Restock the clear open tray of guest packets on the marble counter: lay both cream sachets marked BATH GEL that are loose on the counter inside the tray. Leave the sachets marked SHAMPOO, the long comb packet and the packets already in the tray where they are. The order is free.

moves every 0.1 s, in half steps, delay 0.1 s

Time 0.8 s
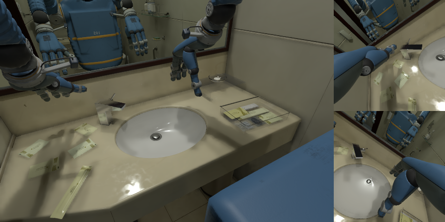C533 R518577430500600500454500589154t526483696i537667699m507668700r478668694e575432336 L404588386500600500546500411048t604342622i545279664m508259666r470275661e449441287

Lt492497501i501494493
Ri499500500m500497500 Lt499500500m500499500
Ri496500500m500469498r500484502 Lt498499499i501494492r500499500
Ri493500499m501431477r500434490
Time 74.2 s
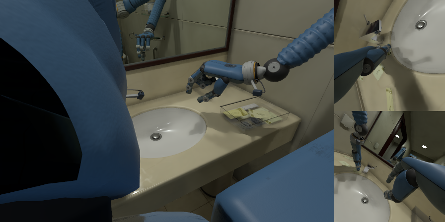C533 R530592433451582530430442543018t527544698i537605700m503570620r481564606e663479387 L431625387484587453543463417045t592335618i547272654m507256662r470269655e473470321

hold
hold
L506504495
L515506493492502499500i501500500
L526504495
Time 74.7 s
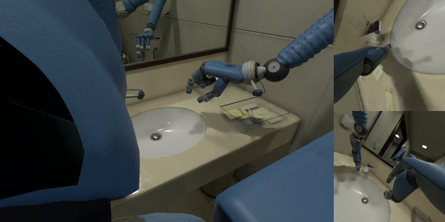C533 R530592433451582530430442543018t527544698i537605700m503570620r481564606e663479387 L431625387484587453543463417045t592335618i547272655m507255663r470269655e473470321

L538504493490500500500
L546504494490494497500i501500500m504502501
L554504498492484496500
L561504503492474496500
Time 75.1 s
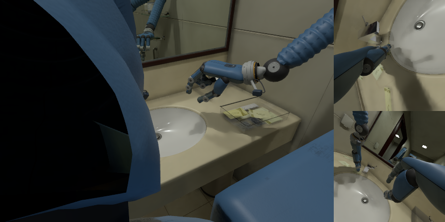C533 R530592433451582530430442543018t527544698i537605700m503570620r481564606e663479387 L435625387483586452544463418046t592335618i546271654m508255662r470269655e477470322

L561504510492468496500
L561506516493464498500i501501502m503502503
L556506517493462498500
L553506519495460497500i502502503
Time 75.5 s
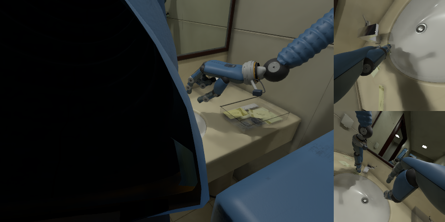C533 R530592433451582530430442543018t527544698i537605700m503570620r481564606e663479387 L444625389491586449557462427046t592335618i546270653m509255661r470269655e483473325

L549506520493460495500
L547506521493460495500i503503503m501503504
L544506524493460495500
L543506522493460495500m500503503
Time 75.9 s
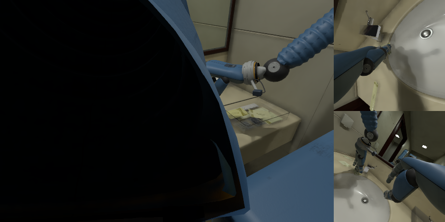C533 R530592433451582530430442543018t527544698i537605700m503570620r481564606e663479387 L451625393502586449572463441046t592335618i546270654m510255662r470269655e488478327

L540506522492460493500i502502502
L536506520492460493500i502502502m499502502
L533506512492462493500
L528506500495464494500i500503503m499500501
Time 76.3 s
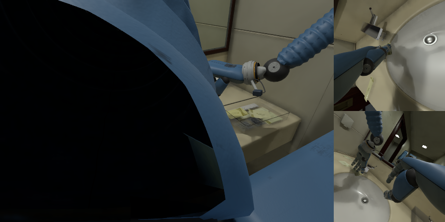C533 R530592433451582530430442543018t527544698i537605700m503570620r481564606e663479387 L457625398512586450583464457045t592335618i548271654m509257664r470269655e491484330

L525506480495474494500
L519504460
L511502440494500492500i499503504m500501501
L503500426494514492500
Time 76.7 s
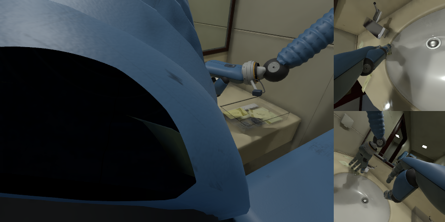C533 R530592433451582530430442543018t527544698i537605700m503570620r481564606e663479387 L461626398519586452588464469046t592335618i548271653m508255663r470269655e492486331

L500500426494520492500i498504504
L498502433494518492500m501501500
L500502449495512494500i499504504m501500500
L503502465
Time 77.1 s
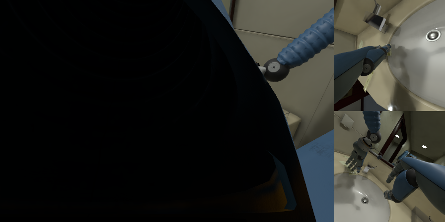C533 R530592433451582530430442543018t527544698i537605700m503570620r481564606e663479387 L461625388515586451585463462045t592335618i546272654m507256663r470269655e494478328

L505502478i500502504m500500499
L506502485
hold
Lm500499500
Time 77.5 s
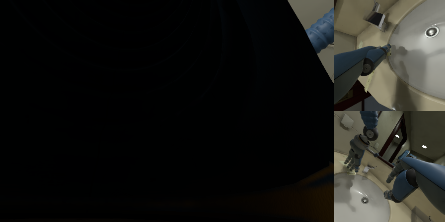C533 R530592433451582530430442543018t527544698i537605700m503570620r481564606e663479387 L461625385513586450583463458045t592335618i546271655m508256663r470269655e495475326

Li500502502
hold
Rt500494500i498506500 Li501502501
Rt500490500i498510500 L500504490
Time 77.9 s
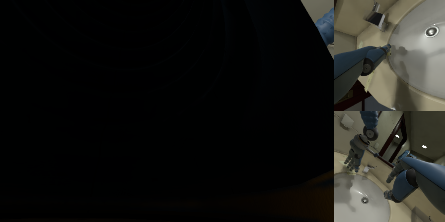C533 R530592433451582530430442543018t527544698i537605700m503570620r481564606e663479387 L461625385513586450583463458045t592335618i547272655m508255662r470269655e495475326

L497504490e456522509
L494504489e448522508
L493504488e445522508
Li499501501e455522508
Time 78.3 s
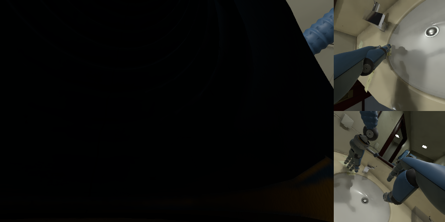C533 R530592433451582530430442543032t526535698i537616700m502570620r481564606e663479387 L461625384513586450583463458045t592335618i548272655m508255662r470269655e494475326

L497502490
L498490491e455516505
R496498495 L497474490e445504498
R481504489501492502500 L493452488i499500501e429488487
